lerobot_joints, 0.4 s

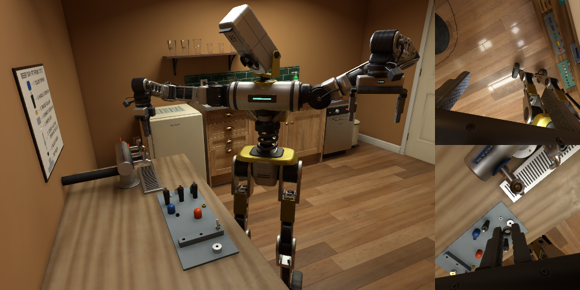R joints 95 109 -79 118 -83 105 -94, 248 -482 299, 0 1 -100, -97 -23 0, 14. L joints 1 118 20 108 123 -98 26, 330 374 423, 0 0 -100, 0 -100 0, 110. Torso joints 480. Base. Camera 1220 206 641, -88 -33 -34, -33 94 -5
{"right_j1.pos": 95.3, "right_j2.pos": 109.2, "right_j3.pos": -78.7, "right_j4.pos": 117.8, "right_j5.pos": -83.2, "right_j6.pos": 105.1, "right_j7.pos": -93.7, "right_grip.pos": 13, "left_j1.pos": 0.5, "left_j2.pos": 118.1, "left_j3.pos": 19.6, "left_j4.pos": 108.4, "left_j5.pos": 123.4, "left_j6.pos": -98.0, "left_j7.pos": 25.7, "left_grip.pos": 100, "t1.pos": 480.3, "forward.pos": 0.0, "left.pos": 0.0, "turn_left.pos": 0.0}

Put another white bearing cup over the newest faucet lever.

{"right_j1.pos": 84.2, "right_j2.pos": 121.3, "right_j3.pos": -74.2, "right_j4.pos": 105.6, "right_j5.pos": -84.0, "right_j6.pos": 99.6, "right_j7.pos": -119.6, "right_grip.pos": 9, "left_j1.pos": 0.7, "left_j2.pos": 118.3, "left_j3.pos": 19.4, "left_j4.pos": 108.4, "left_j5.pos": 123.4, "left_j6.pos": -98.0, "left_j7.pos": 25.6, "left_grip.pos": 100, "t1.pos": 480.0, "forward.pos": 0.0, "left.pos": 0.0, "turn_left.pos": 0.0}
